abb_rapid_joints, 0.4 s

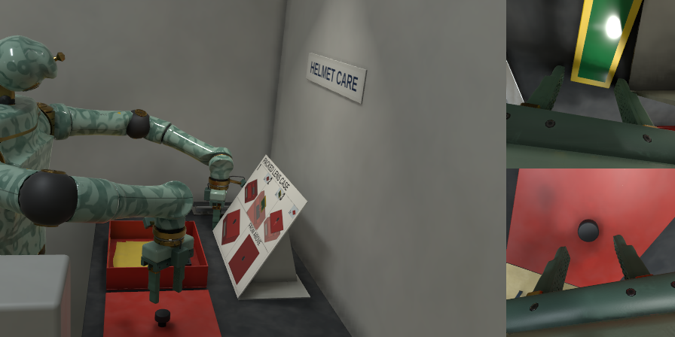R joints 112 48 -113 105 -111 89 -110, 485 -247 96, 0 0 -100, 67 74 0, 58. L joints 96 37 -112 55 -102 83 -13, 611 362 16, 1 0 -100, -9 -100 0, 66. Torso joints 306. Base. Camera 531 -1320 704, 10 95 -28, 99 -8 9
T_ROB_R: MoveAbsJ [111.7,48.1,-113.2,104.8,-111.0,89.4,-109.9], vmax, fine, tool0;
T_ROB_R: g_MoveTo 58.3;
T_ROB_L: MoveAbsJ [96.5,37.3,-111.7,55.1,-101.7,82.5,-13.0], vmax, fine, tool0;
T_ROB_L: g_MoveTo 66.0;
Set_torso [306.0];
Set_base [0.0,0.0,0.0];

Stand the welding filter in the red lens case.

T_ROB_R: MoveAbsJ [111.6,47.9,-113.2,104.6,-111.0,89.4,-110.0], vmax, fine, tool0;
T_ROB_L: MoveAbsJ [95.4,36.8,-111.5,53.7,-101.5,81.9,-13.5], vmax, fine, tool0;
Set_base [0.1,0.0,0.0];
